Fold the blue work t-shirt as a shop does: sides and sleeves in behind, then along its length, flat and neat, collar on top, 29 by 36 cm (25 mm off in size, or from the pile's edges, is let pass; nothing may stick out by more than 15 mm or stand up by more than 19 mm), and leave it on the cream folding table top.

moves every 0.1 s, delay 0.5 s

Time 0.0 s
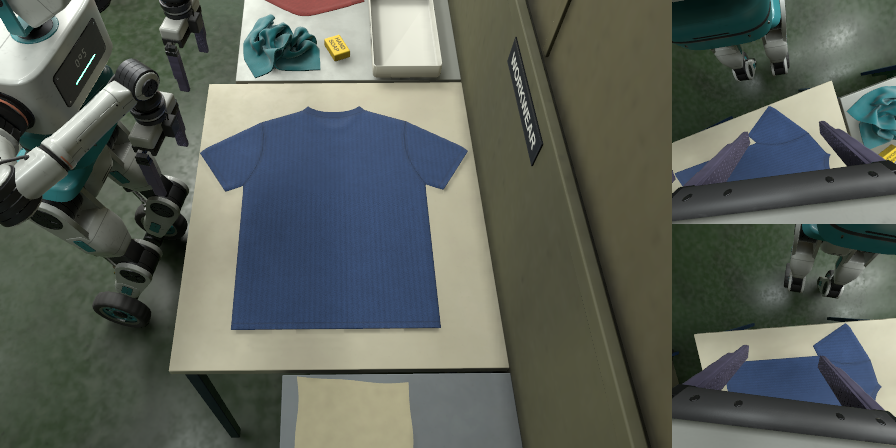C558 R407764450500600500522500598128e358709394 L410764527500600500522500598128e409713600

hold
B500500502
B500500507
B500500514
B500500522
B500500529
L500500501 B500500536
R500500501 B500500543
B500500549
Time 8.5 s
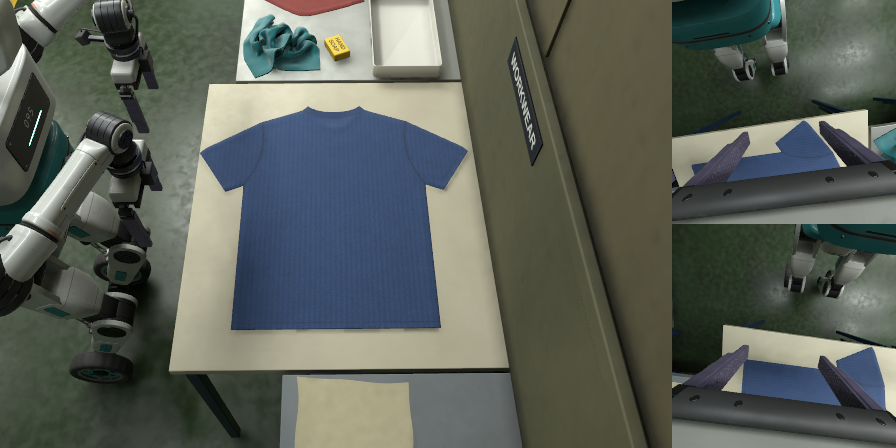C558 R400764418500600500500500600128e364709353 L387764494500600500500500600128e370713565

R507509495500507500492 L504509503500507500492
R509512493500509500500 L505512504500510500500
R510514492500510500487 L505514504500511500487
R510516491500512500500 L506515504500511500500
R511516491500513500494 L507516505500512500494
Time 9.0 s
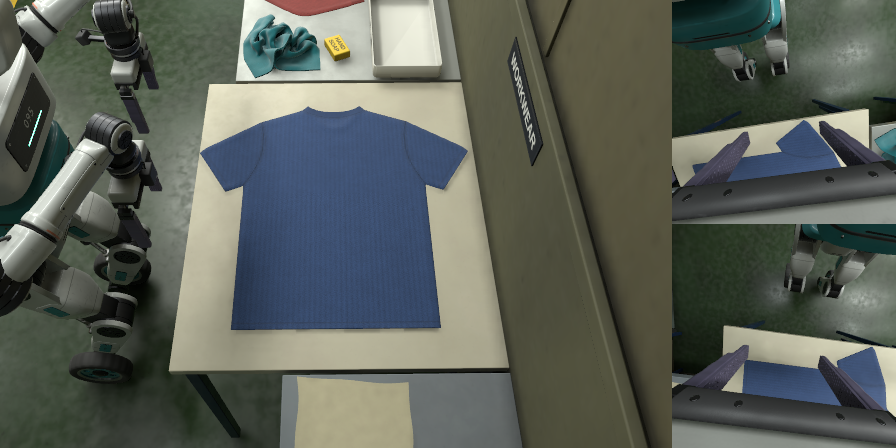C558 R401765418500600500502500600128e364709353 L387765494500600500502500600128e370713566

R513517491500513500500 L508518506500513500500
R513519490500513500494 L508519506500514500494
R514520489500514499500 L508519505500514500500
R514520489500515499493 L508520506500515499493
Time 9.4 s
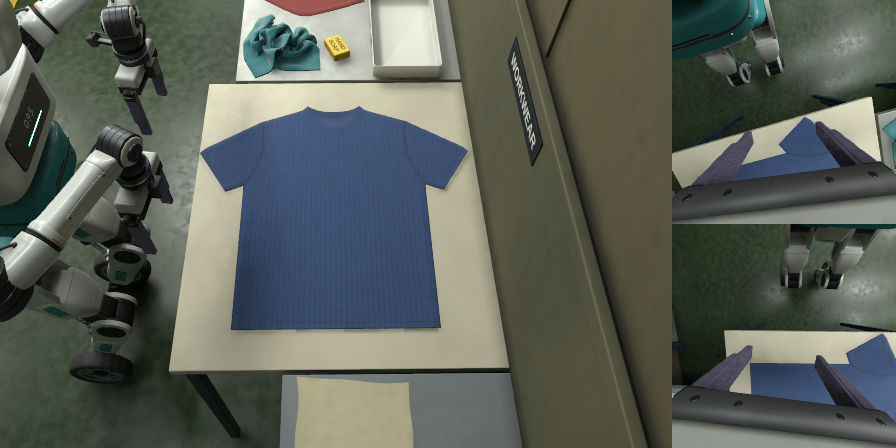C558 R405771415500600500518500598115e365712352 L389771496500600500518500598115e371718567

R515521489500516500500 L508521506500516499500
R515521488500516500493e501505499 L509521506500516500493
R515522488500517500500 L510522507500516500500
R516522487500517499492 L509522507500516500492
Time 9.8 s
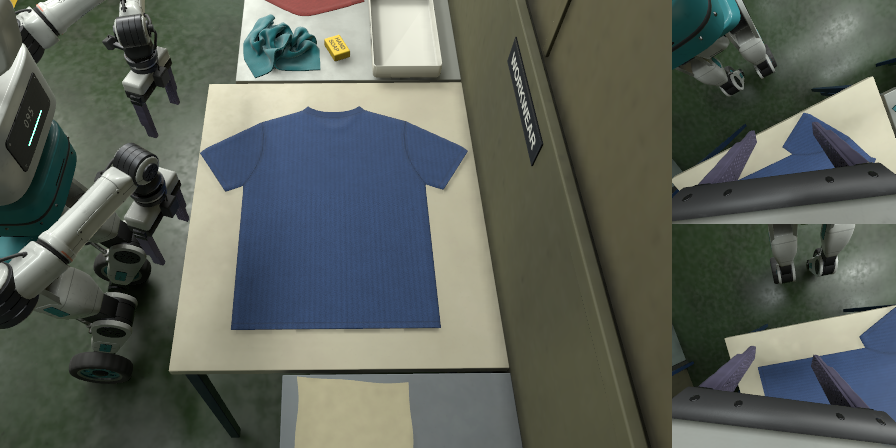C558 R411779410500600500537500593103e365716350 L393779498499600500538500593103e371723569

R516522487500517499500 L509522507500517500500e498509504
R516522488500517500493 L509522506500517499493
R516523488500516500500 L509523507500517499500
R516523488499516499493 L510523507500517500493
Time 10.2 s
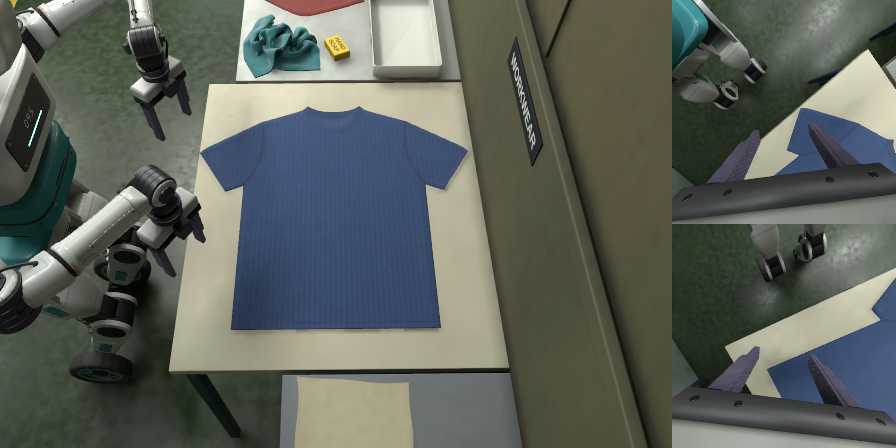C558 R417788405499600500559500581089e366719350 L397788501500600500559500581089e371729571

R515522488499517499500 L510522506500516500500
R515521488500516500494 L509521506500516499494
R515521488500516500500 L508521507500516499500
R514521488500516499494 L508520506500515500494
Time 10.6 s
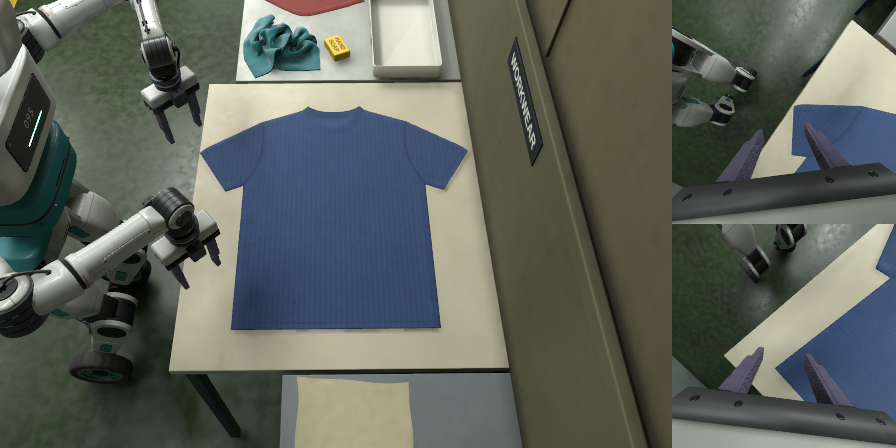C558 R424798399500600501578500563074e368724350 L401798504500600500578500563074e370734573

R514520489500515499500 L508519506500515500500
R514519489500514500495 L508519505500514500495
R513518490500513500500 L508518505500513499500
R512516491500512499495 L507517505500513499495e499503501
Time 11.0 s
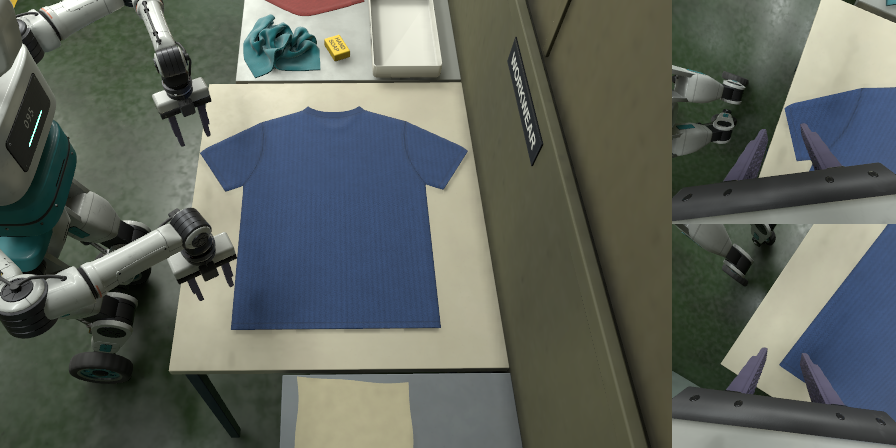C558 R431808394499600500591501542061e370728352 L405808507500600500591500542061e370739573

R510515492500511499500 L506515505500512500500
R510514492500511499497 L506514504500510500497
R509513493500510500500 L505513503500509500500
R508510494500508500500 L505510503500508499500
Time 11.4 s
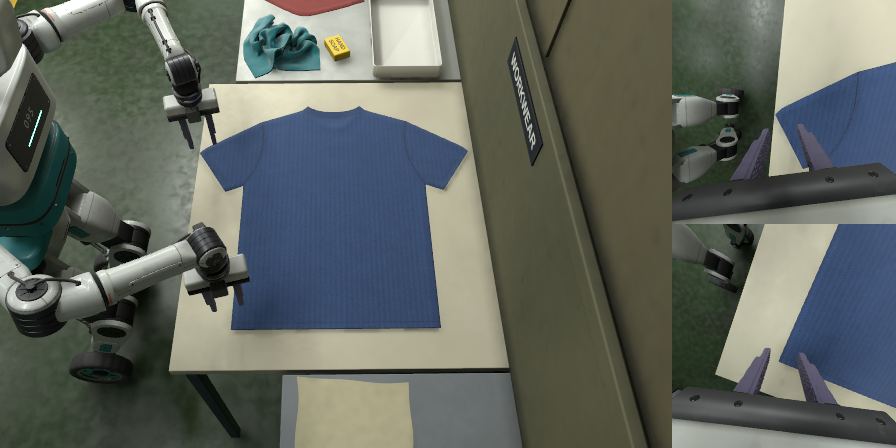C558 R437816389499600500598501521050e373732354 L408816509500600500598500521050e370742573

R505506497 L502506502500505499500
hold
hold
hold
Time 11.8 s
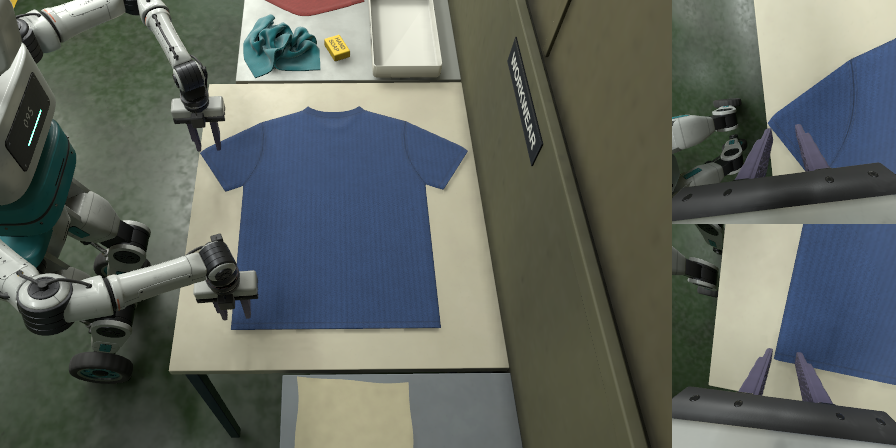C558 R441823386499600500600501505042e375736356 L411823511500600500600500505042e370744573

R500501500 L501501500
R500503500 L501503501
R500506501 L500506501
R500507501 L500507501
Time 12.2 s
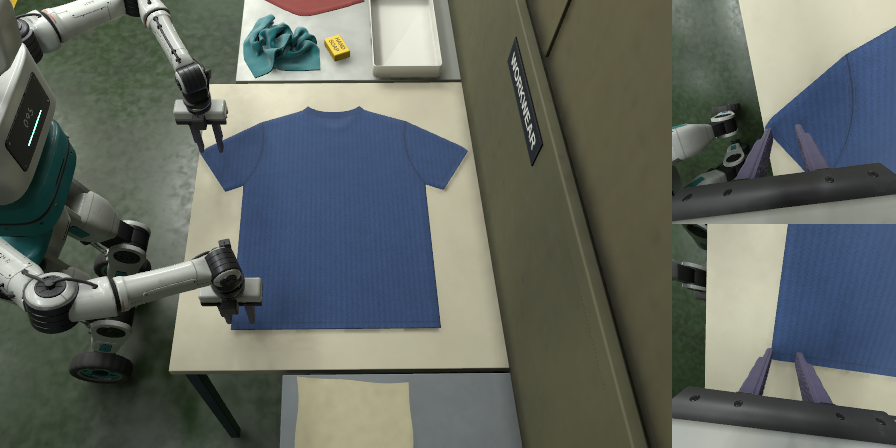C558 R442824385500600500600500501042e375737357 L411824511500600500600500500042e370745573

R501506501 L501506501
R501506500 L501506501
R500506500 L500506501
R500505501 L500505500
L500502500
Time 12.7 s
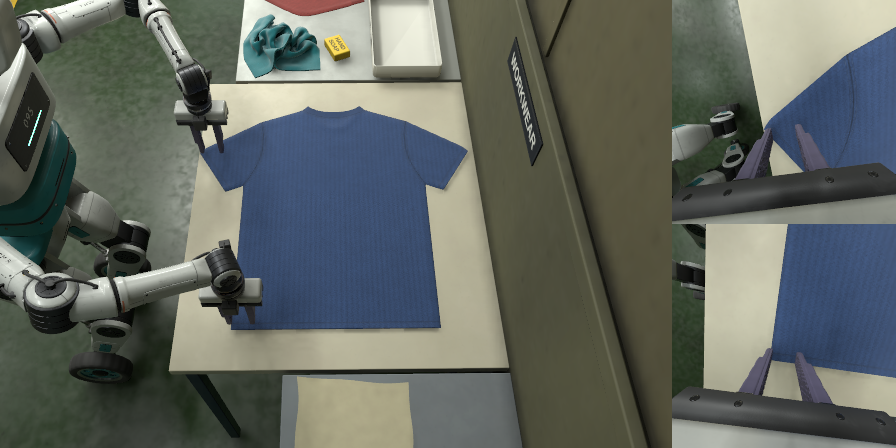C558 R442826385500600500600500501042e376738358 L411826512500600500600500500042e370746573

hold
hold
R500500499 L500500500
R500501499 L500501500
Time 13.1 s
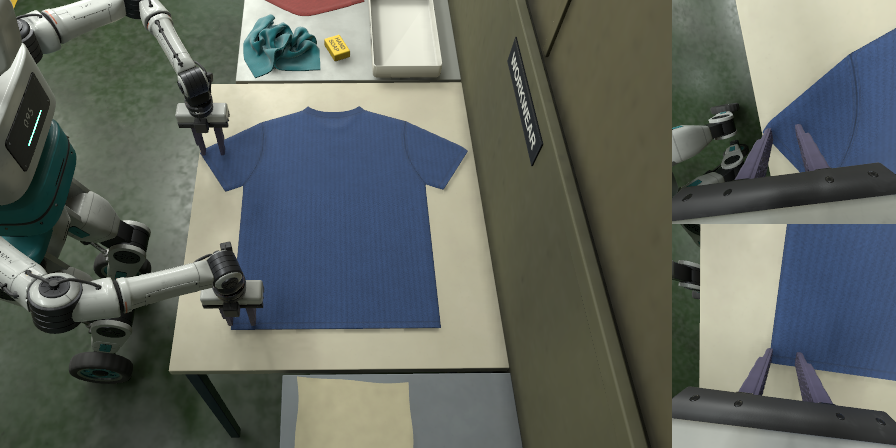C558 R442828385500600500600500501042e376739358 L412828512500600500600500500042e370747573

R500502500 L500502500
R500502500 L500502500
R500502500
R500502500 L500501500
R500502500 L500502500
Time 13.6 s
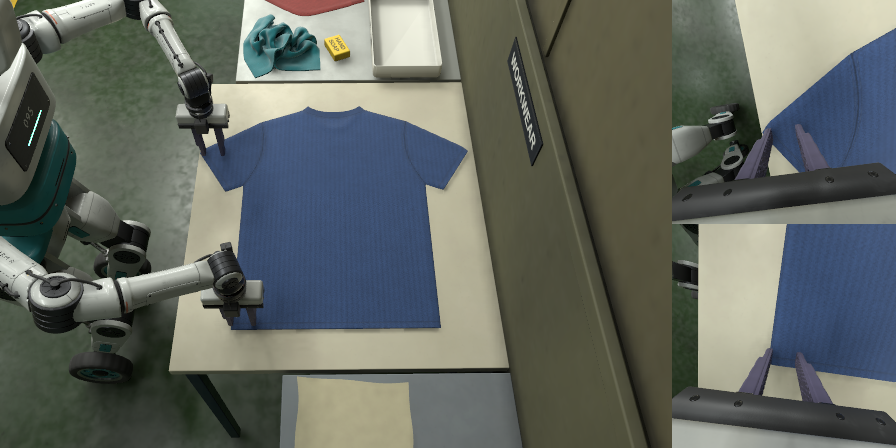C558 R442829386500600500600500501042e376739358 L412829512500600500600500500042e370747573

R500503500
hold
L500502500
hold
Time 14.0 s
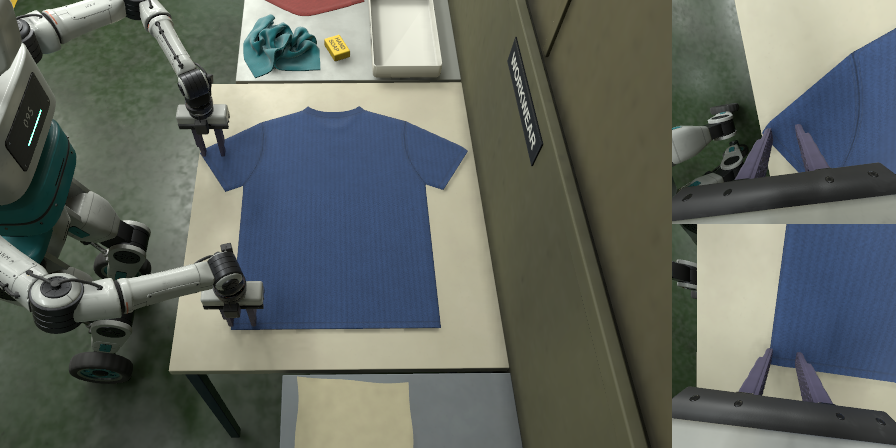C558 R442830386500600500600500501042e376739358 L412829512500600500600500500042e370747573

hold
R500503500500500500494 L500502500500500501493
L501502500
R501503500500500501490 L502502500500500500500
R502503500500500501490 L502502500500500500490
R502504500500500501496 L502502500500500500490
L502502501
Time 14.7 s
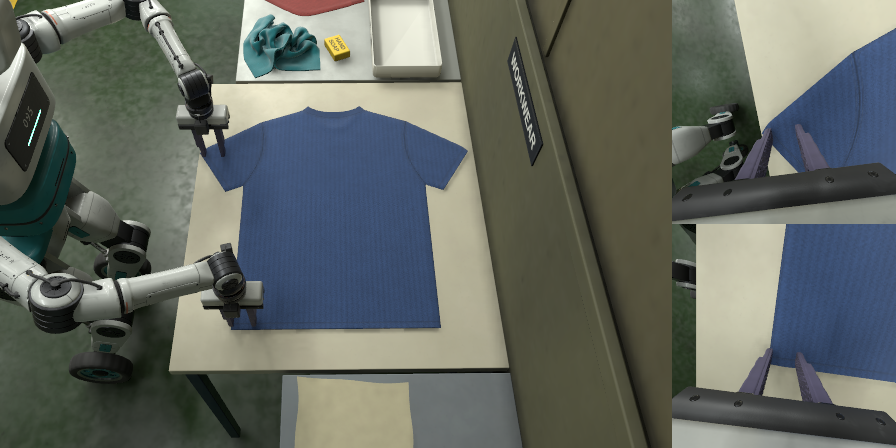C558 R442830386500600500600500501042e376739358 L412830512500600500600500500042e370747573

R502503500500500500490 L503502501500500500497
R502503500 L503503500
R501503500500500501497 L503503500500500500496
R502503500
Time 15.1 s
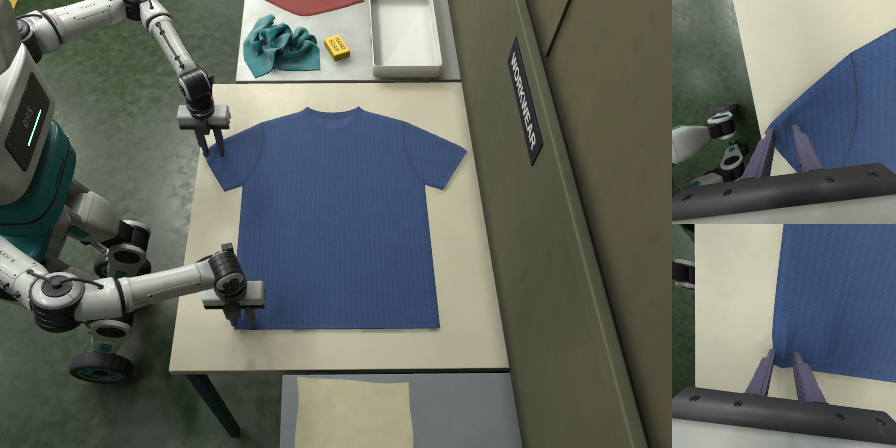C558 R443830386500600500600500501032e377740359 L412830512500600500600500500027e370747573

R502504500500500500497 L502503500500500500495
R502504500 L503503500
R501503500500500501495 L503503501501500500496
R502503500 L503503501
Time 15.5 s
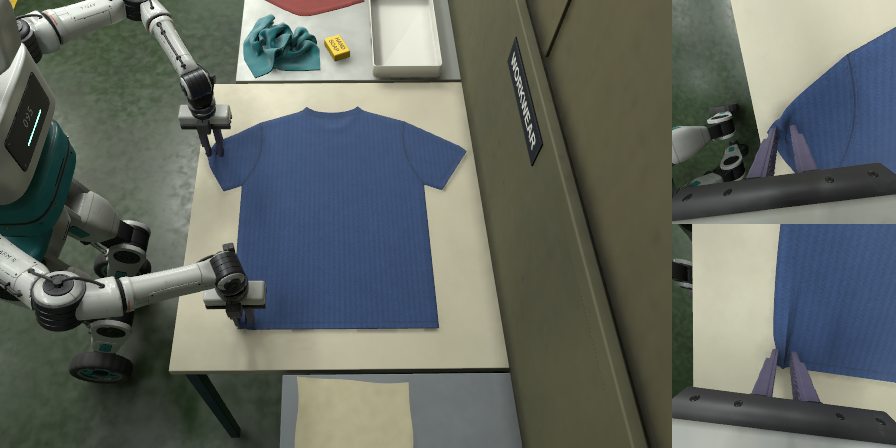C558 R444830386501600500600499501019e377740360 L413830512500600500600500500020e370748572

R502504500500500500497 L503503501500499500497
R502504500
R502504499500501500497 L502503500500500500497
L503503500
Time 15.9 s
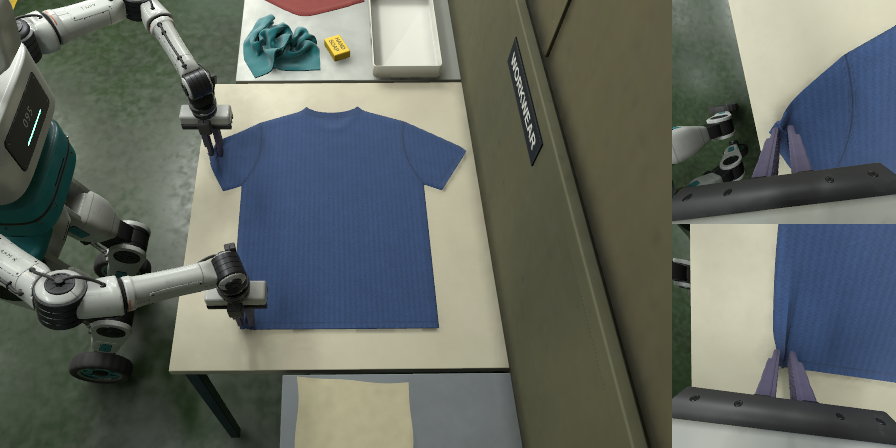C558 R445830386501600500600499501012e377740361 L414830512500600500600500500011e371748572

R502504500500500501500 L503503500
L503503500
R502503500 L503502500
R501504500500500500490 L502503500500500500490
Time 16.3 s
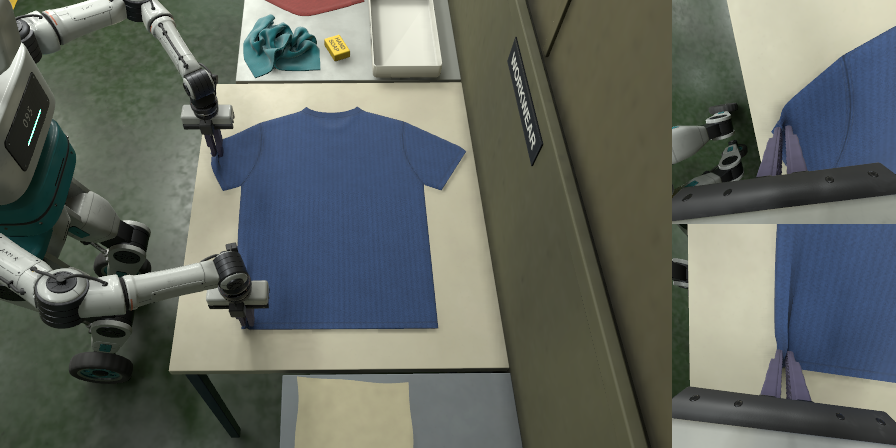C558 R446830386501600500600499501005e378740361 L415830512500600500600500501003e371748572

hold
hold
hold
R500503500
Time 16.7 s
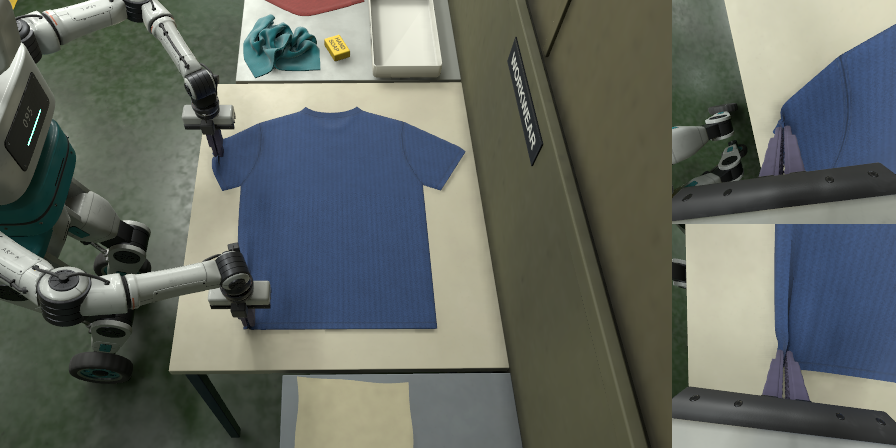C558 R446830386500600500600500501005e378741362 L415830512500600500600500500003e371748571

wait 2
R500502500 L500501501
R499500500 L499499501
R498499500 L499498500
R497497499 L498496500
R496495499 L497494500
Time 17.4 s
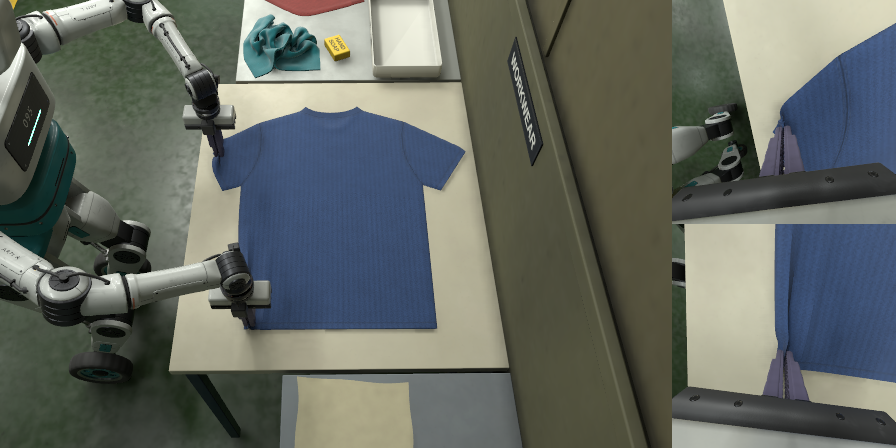C558 R446830386500600500600500501004e378741362 L416830512500600500600500500003e371748571

R496495499500501501500 L496494500
R495496499 L495495500
R495497500 L495496500
R494498500 L494496499
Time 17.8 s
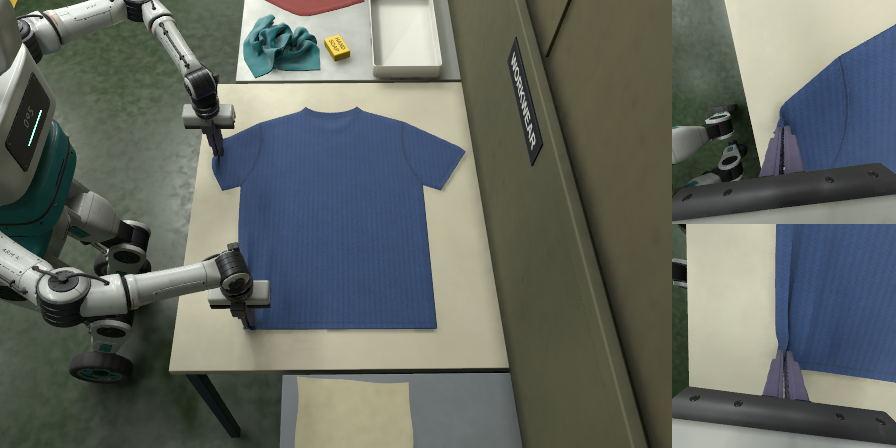C558 R446829386500600500600500501004e378740361 L415829512500600500600500500003e371747572

R493499499 L493497499
R492499498 L492497499
R491499499 L491497499
R490498499 L491497499
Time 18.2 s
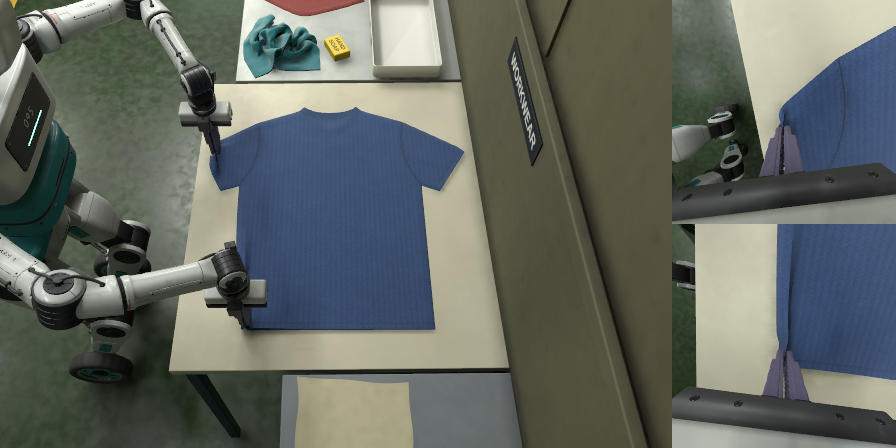C558 R444827385500600500600500500004e377739359 L413826512500600500600500500003e370746573

R489498498 L490497499
R488499498 L489497499
R487499498 L488498499
R487499498 L487498498
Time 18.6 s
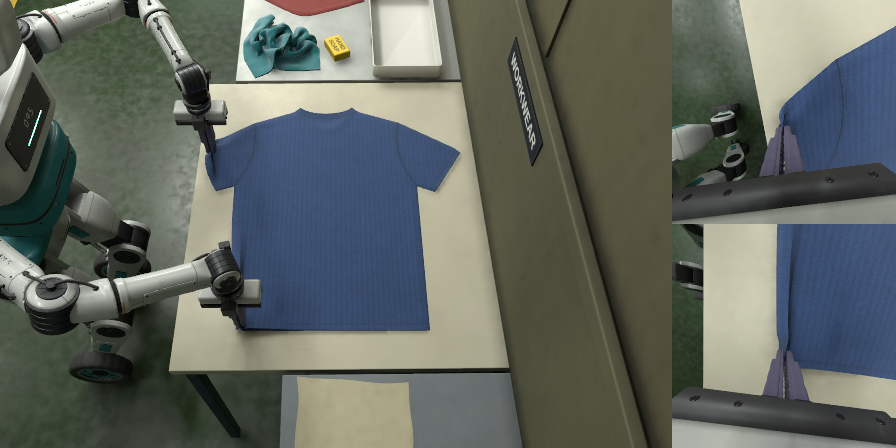C558 R440827385500600500600500500004e375738356 L410825512500600500600500500003e369746574

R487499498 L487498498
R486500497 L487498499
R486500497 L486498499
R486499497 L486499498
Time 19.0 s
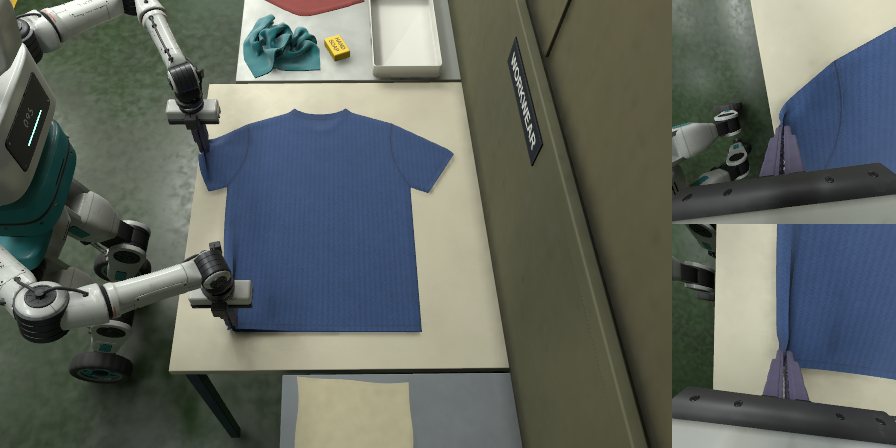C558 R435826384500600500600500500004e371737352 L405824511500600500600500501003e368745576

R486499498 L486499498
R485500498 L486499498
R486500498 L487499498
R487500498 L488500498
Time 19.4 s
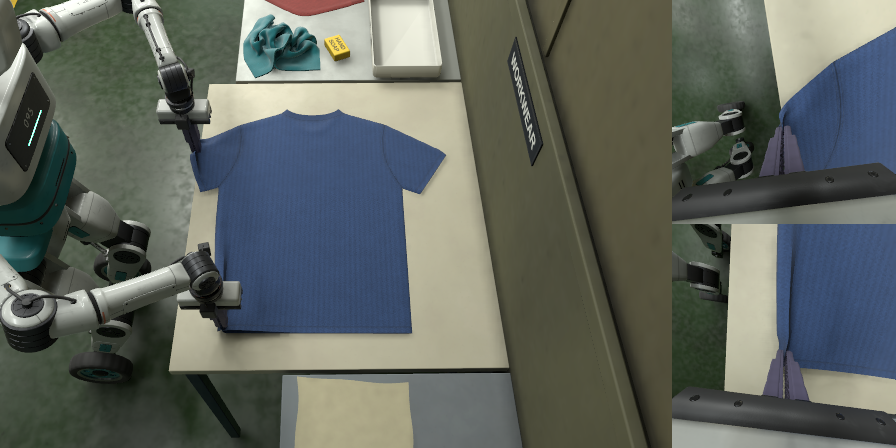C558 R429826383500600500600500500004e367736347 L399823511500600500600500501003e366745577

R488500497 L488500498
R489500498 L489500498
R491500498 L491500499
R495500499 L495500500
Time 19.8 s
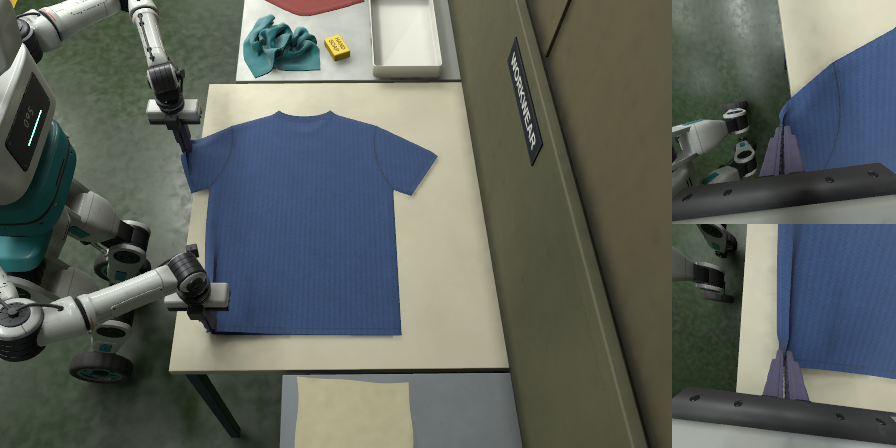C558 R423825382500600500600500500004e363735344 L393822510500600500600500500003e365746579

L498500500
hold
R500500500
hold
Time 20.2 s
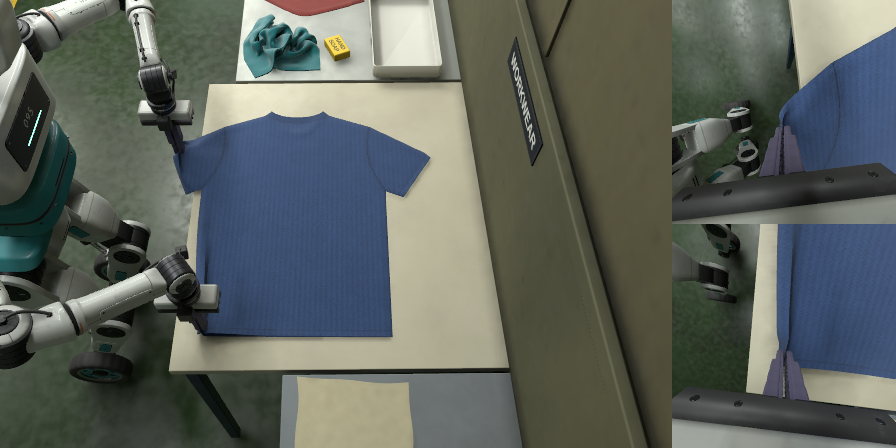C558 R418825381500600500600500500004e360735341 L389822509500600500600500501003e364746579

hold
R499500500
R497500500 L497499500
R495499499 L494498500e500495500
R493499499 L493498499
R492499499e494496496 L492498499
R491498499 L490497499
R491498499 L489497499
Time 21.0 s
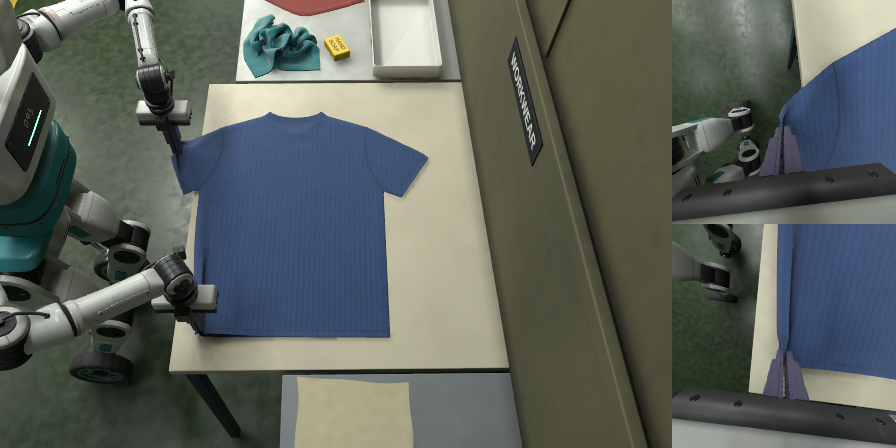C558 R418825381499600500600501500004e359735340 L388822509500600500600500500003e364746580

R490499499 L489496499
R490499499500500500500 L489496499501500501500
R489498499 L488497499
R489498499 L488497499
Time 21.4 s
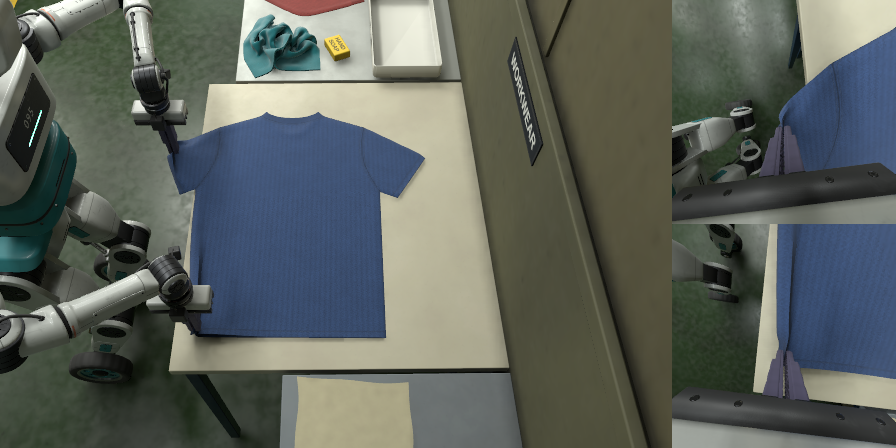C558 R415825381500600500600500500004e357734339 L385821509500600500600500500003e363745580

R489498498 L488496499
R489498499 L487496499500500500500
R489499499 L488497499
R489499499 L488497500
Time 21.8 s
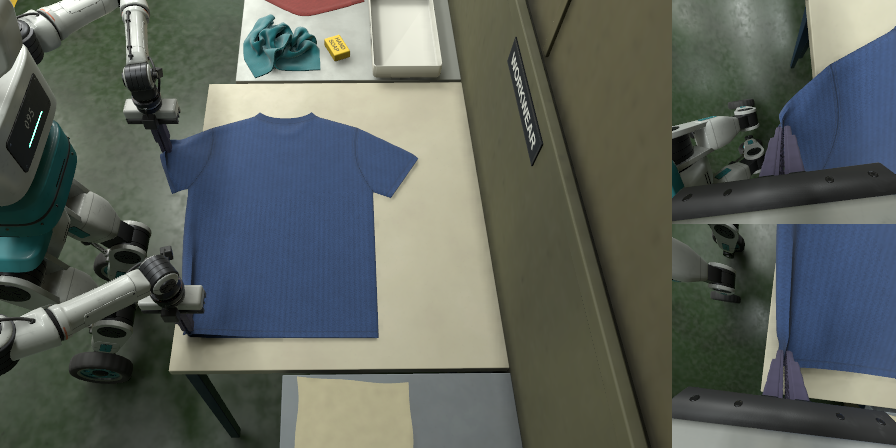C558 R411824381500600500600500500004e354734337 L381820508500600500600500501003e363744581

R489499499 L489497500
R490498498 L490497499
R491498499 L490497498
R492499499 L491497499
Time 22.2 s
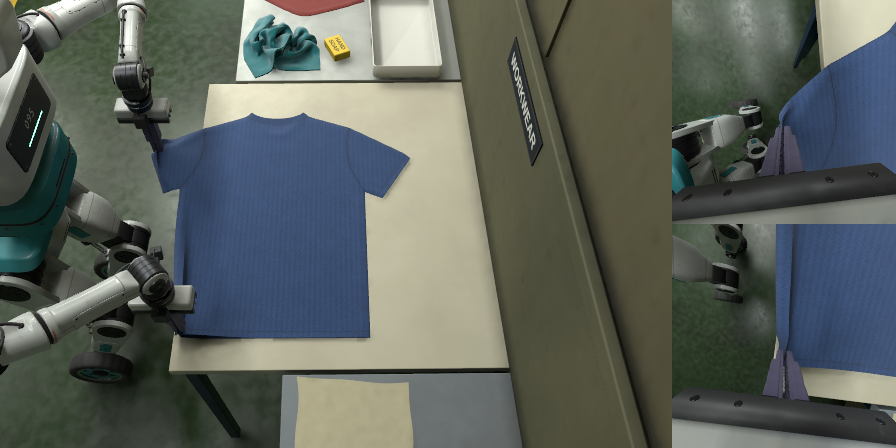C558 R406823380500600500600500500004e350734334 L375818508500600500600500501003e362744581

R493499499 L492497499
R494499499 L494498500
L497499500
L499500500
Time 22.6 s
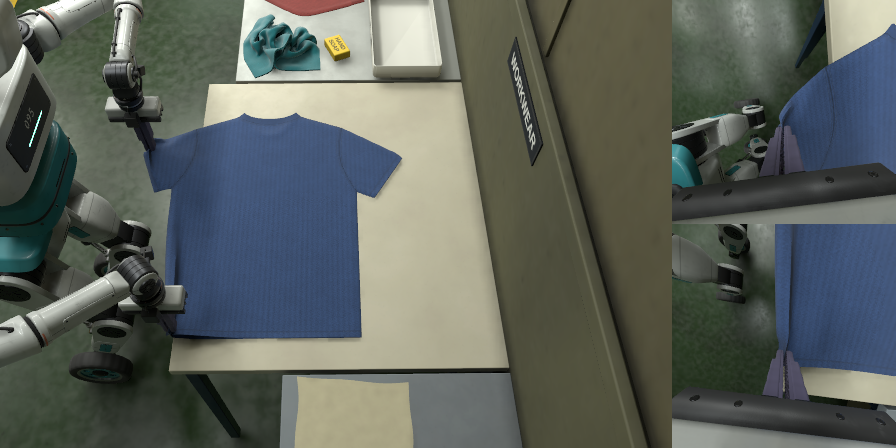C558 R401823380500600500600500500004e346735332 L370817507500600500600500501003e362744582

hold
hold
hold
hold
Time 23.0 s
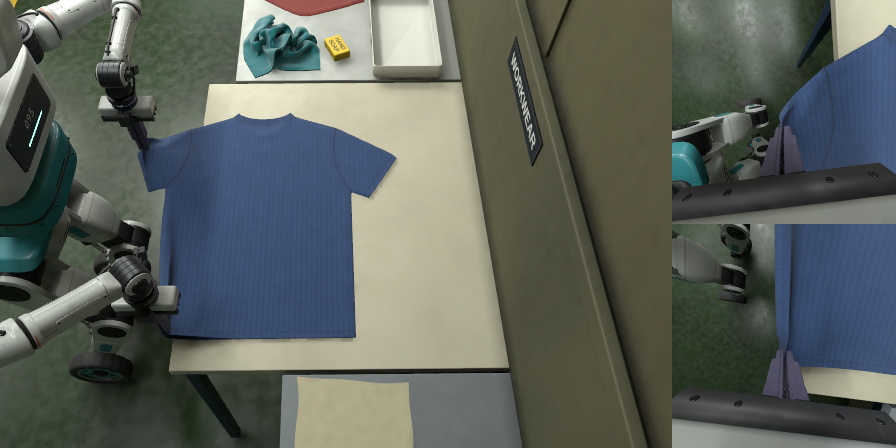C558 R398822379500600500600500500004e344735331 L367816507500600500600500501003e361744582

L500499500
R500498500 L501495500
R500497500 L503491499
R501496500 L505488499
R501497500 L506487499
R501496500 L507486499
R501496500 L507486500
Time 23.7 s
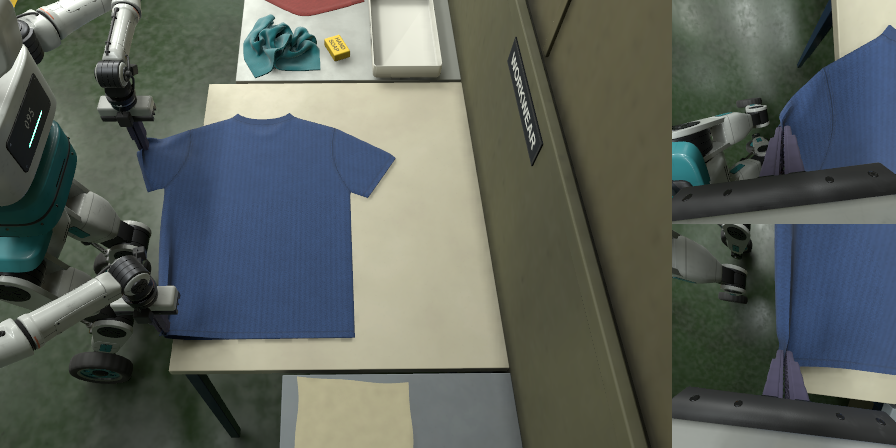C558 R398822379500600500600500500004e344735331 L367815507500600500600500501003e362743582

R502496500 L508486500
R503495500 L510485499e502488498
R503495500 L511485499
R503495500 L512485499
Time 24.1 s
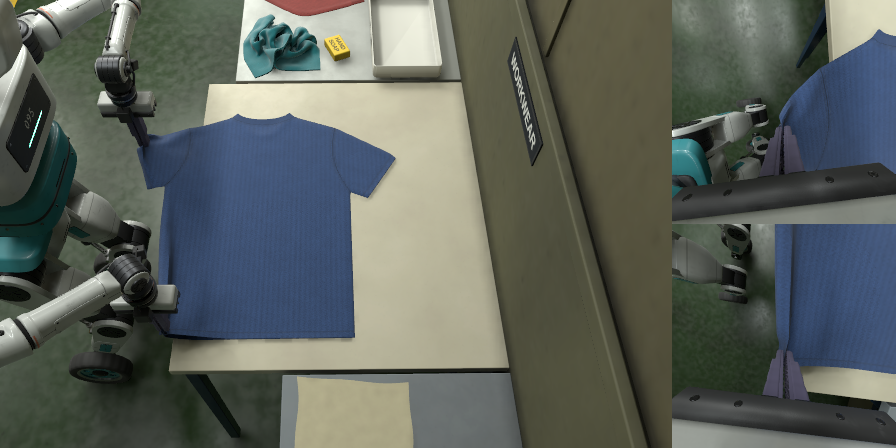C558 R399821379500600500600500500004e344735331 L369810507500600500600500501003e362741581

R503495500 L513484500
R503495500 L514484500
R504495500 L516484500
R505495500 L518484500
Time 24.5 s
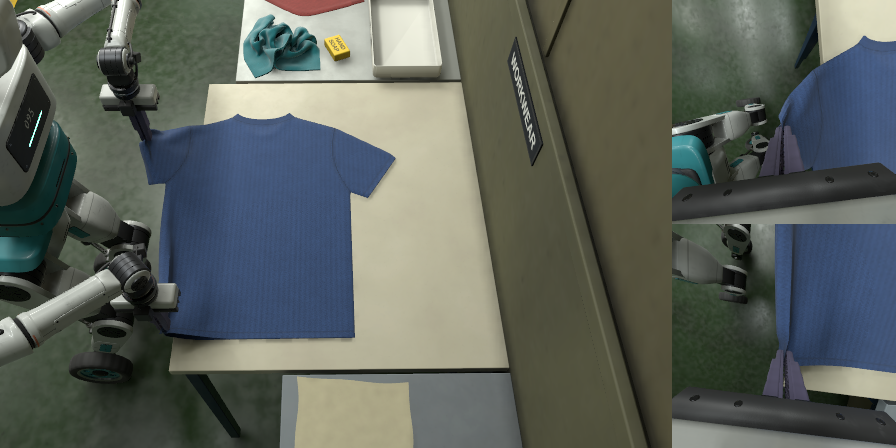C558 R399819379500600500600500500004e344734331 L373805506500600500600500501003e363738581

R506495500 L520485500
R506495500 L520487501
R506496500500500501500 L522488501
R507496500500500503500 L523489500500500499500
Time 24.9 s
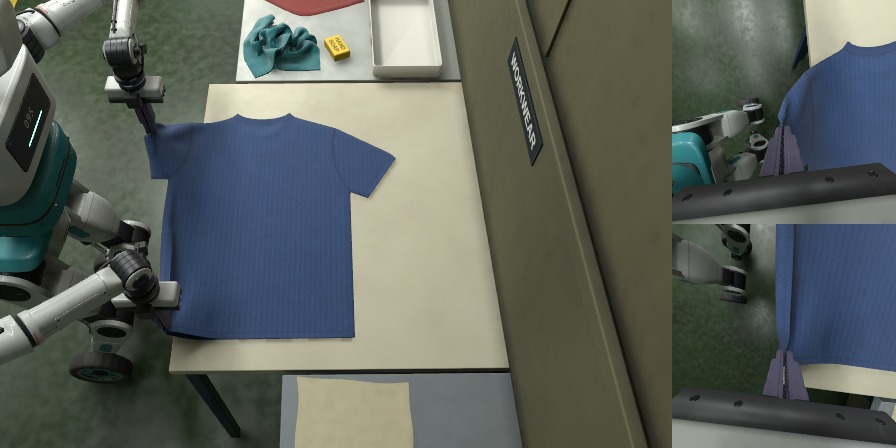C558 R401817379500600500600500500004e345733332 L379797506500600500600500501003e364733579

R508497500500500504500 L525490500
R508497500500500504500 L526490500
R508497500500500504500 L527492501
R509498500500500504500 L527495501
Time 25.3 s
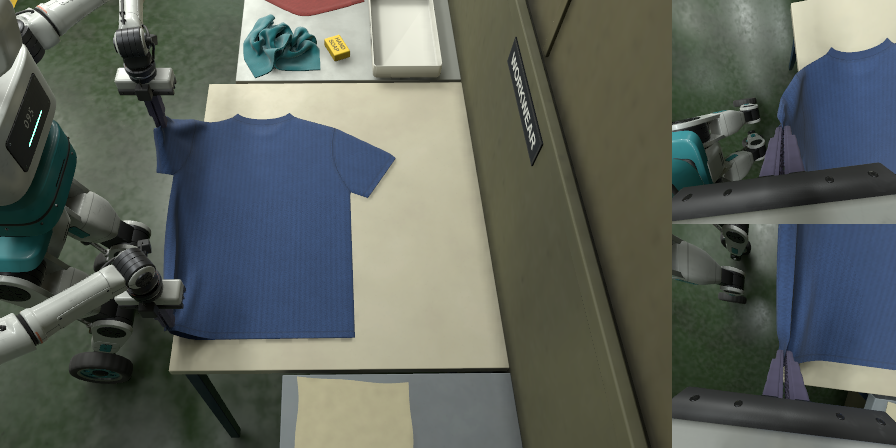C558 R403814379500600500600500500004e347732333 L388791506499600500600501501003e366731577

R509500500500500504500e514495510 L527499500e508495490
R508501500499500505500 L528501500e508497490
R508501500500500505500 L528502500e509501489
R508502500500500505500 L527504501e508502490
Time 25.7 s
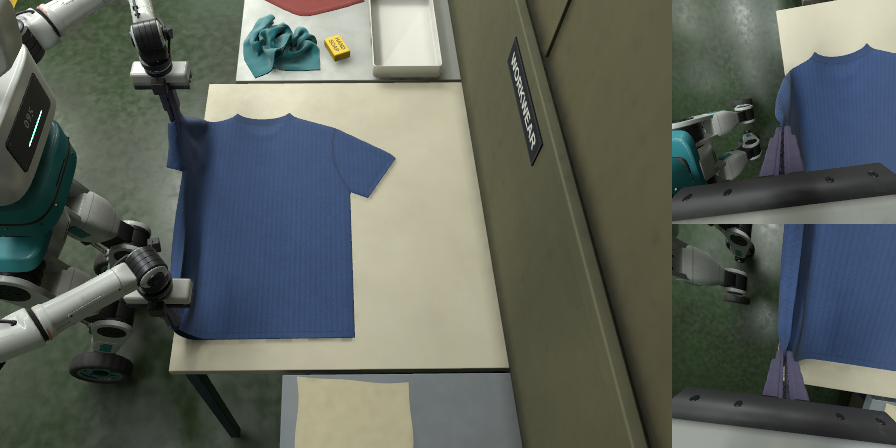C558 R407813379494600500600506500004e352731336 L399786506500600500600500501003e369730574

R509502500500500505500 L527505501
R508503500500500506500 L526506501
R508503500500500505500 L524508500
R507503500499500505500 L522509500
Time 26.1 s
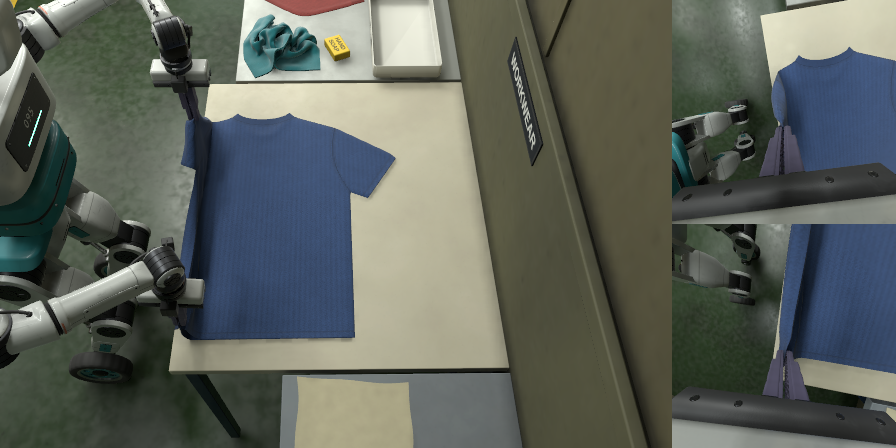C558 R411813379487599500599513501004e358730340 L411786507500600501600500501003e373730569

R506504500499500505500 L521510500
R505504500500500505500 L521512500
R505504500500500505500 L519514500
R505505500500500504500 L517514501
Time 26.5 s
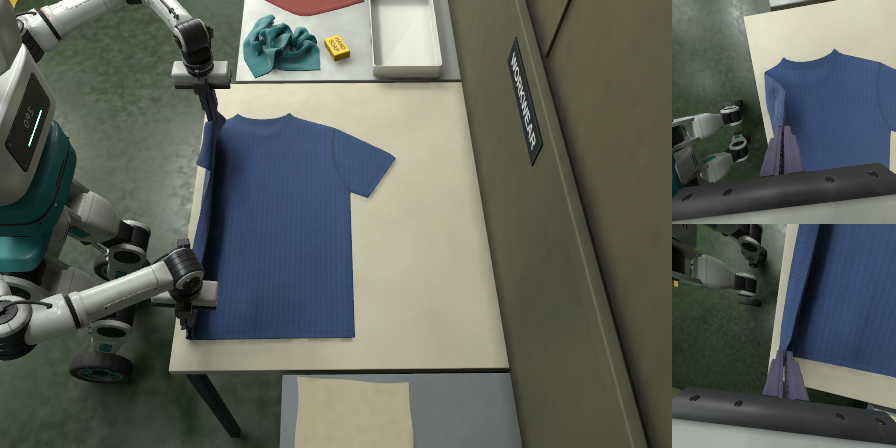C558 R414814379478598501598522501004e365731345 L422788507500600500600500501003e377731564

R505505500500500504500 L516513501
R504504500500500504500 L515514500
R503504500500500504500 L513514500
R503504500499500503500 L512513500
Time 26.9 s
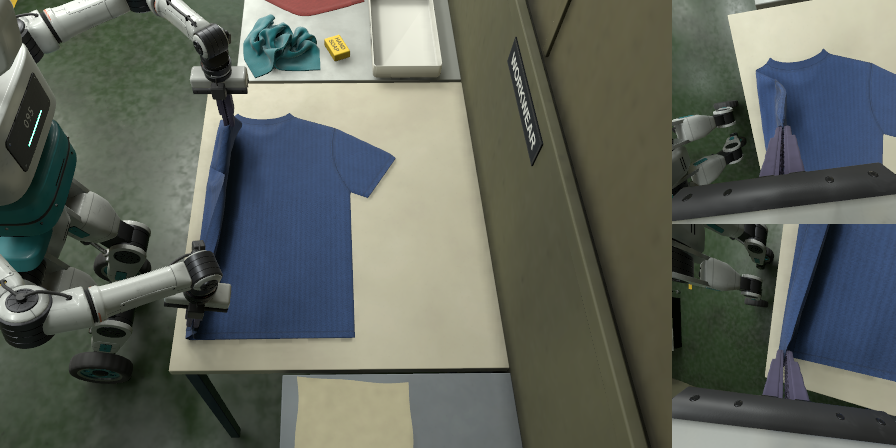C558 R417815379471596500596529500004e370733351 L431793507500600501600500501003e380734559

R503504500499500503500 L511513500
R503504500500500503500 L510513500
R502504500500499503500 L509513500
R502504500500500503500 L508512500e503503495
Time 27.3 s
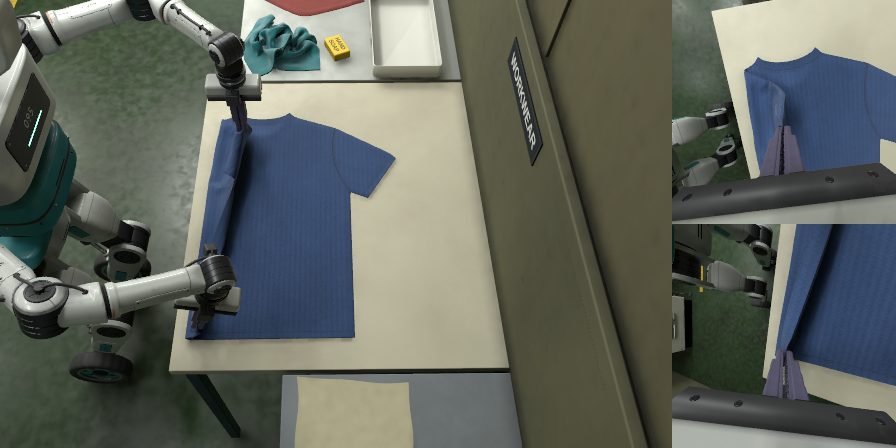C558 R419817380465594501594535501004e374735356 L438799507500600500600500501003e382736555

R502504500500500502500 L507511501e503502494
R501503500500500502500 L506509500e503501495
R500502500 L503506500e501501497
L501501500e500500500
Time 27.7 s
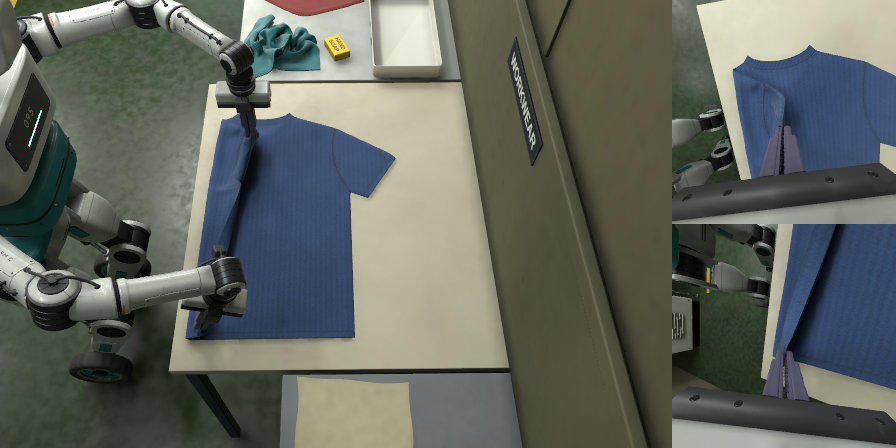C558 R420819380461592500592539501004e377738360 L443805507500600501600500501003e383739552

Le501500500
hold
hold
hold
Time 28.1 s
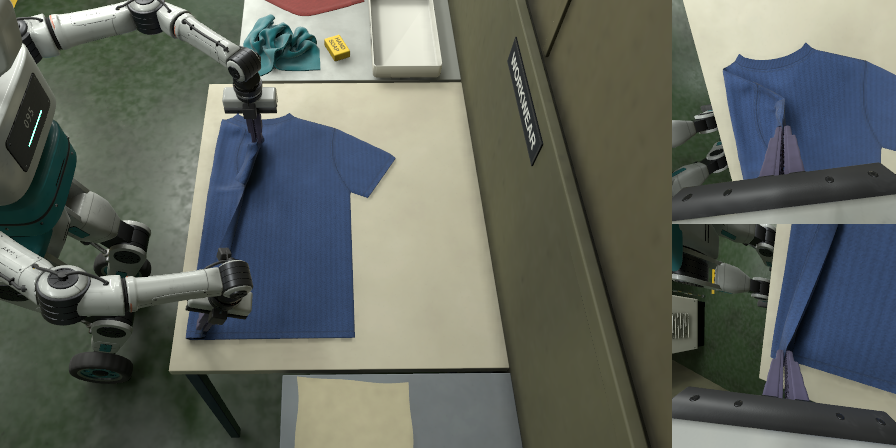C558 R421821380458591500591542501004e379739363 L445810507500600501600500501003e384740550

hold
hold
hold
hold
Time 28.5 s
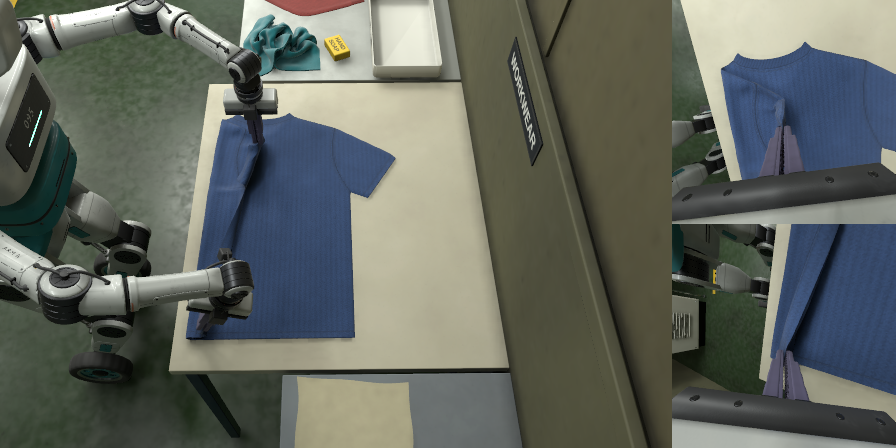C558 R421821380458591500591542501004e379740362 L446810507500600501600500501003e384740550

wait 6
R499499500 L496496500
R498498500500500499500 L491492500
R498497500 L487488500
R497497500500500499500 L484487500
R497497500500500499500 L483486500500500501500
R496497499500500498500 L481486501
R496496500 L480485500
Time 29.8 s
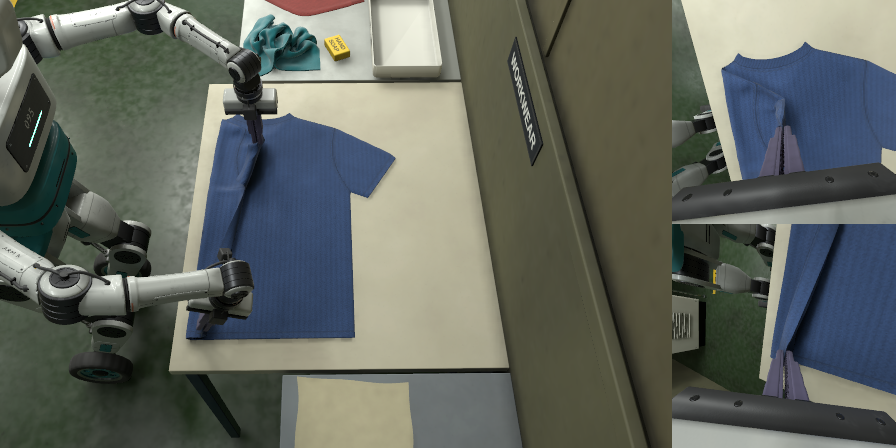C558 R420821380458591500591542501004e378739361 L444808507501600501600499501003e383739552

R496496500500500499500 L479485500
R496496500500500498500 L478485500
R495496500500500498500 L477486500
R495496500500500498500 L478487500
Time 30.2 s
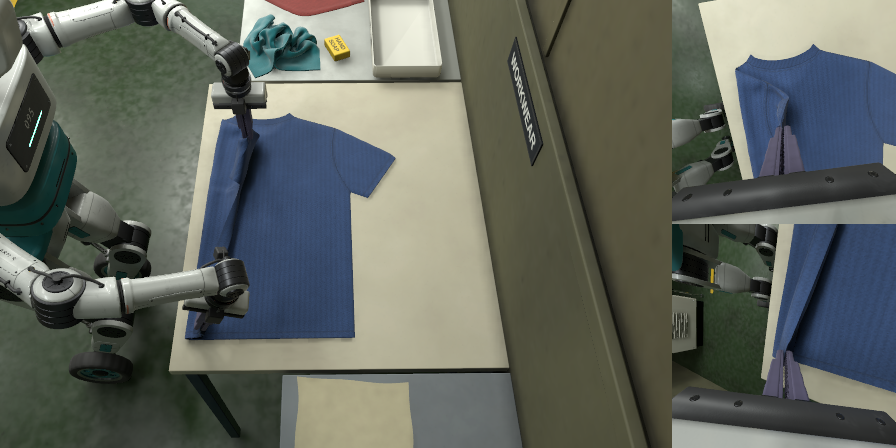C558 R419819380460592500592540501004e376737358 L438803507501600501600499501003e381737558

R496497500500500498500 L478488500
R496497500500500498500 L479488499
R496496500500500498500 L480489499
R496496500500500498500 L481491500e494492507
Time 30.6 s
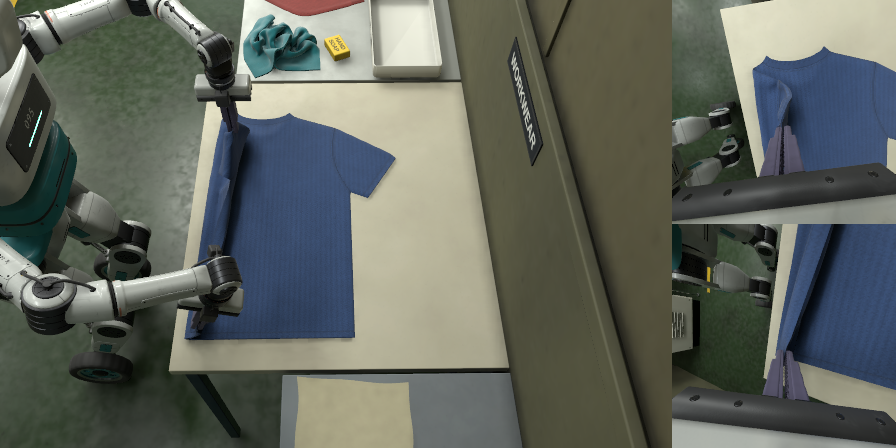C558 R417818379463593500593537501004e373735355 L428796507501600501600499501003e377734563

R496497500 L482492500e494493507
R497498499500500499500 L485493500
R498499499 L487495500
R498499500500500499500
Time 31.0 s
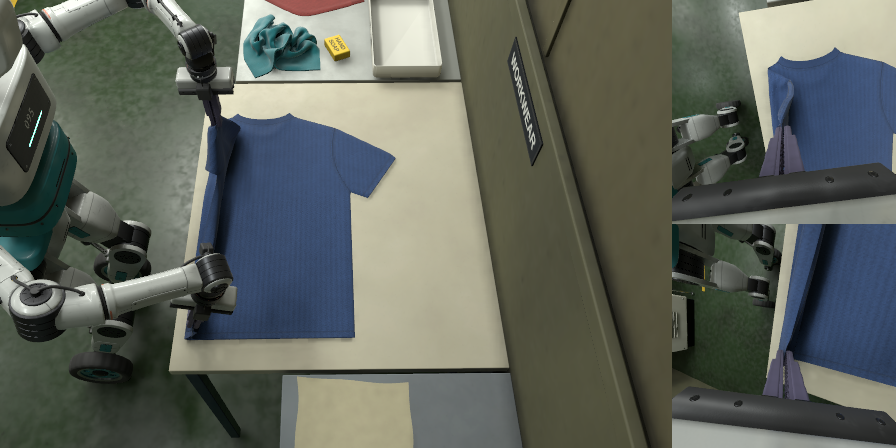C558 R415816380466594500594534501004e371734351 L419791507501600501600499501003e374732567

L498499500
hold
hold
hold
